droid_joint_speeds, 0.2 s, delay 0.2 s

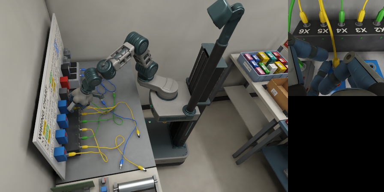R joints 27 -69 19 94 22 44 -25, 632 173 1005, 44 3 -90, 59 75 31, 41, tips 0 -31 128, -24 0 98, 0 29 156, -30 0 157. Torso joints 570. Base. Camera 414 835 1916, -15 -62 -77, -99 12 10

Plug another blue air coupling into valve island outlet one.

[-0.02, -0.01, -0.24, 0.02, 0.19, 0.32, 0.07, 0.73, 0.000, 0.000, 0.000, 0.000, 0.000, 0.000, 0.000, 0.000, 0.000, 0.000, 0.000, 0.000, 0.000, 0.000, 0.000, 0.00]
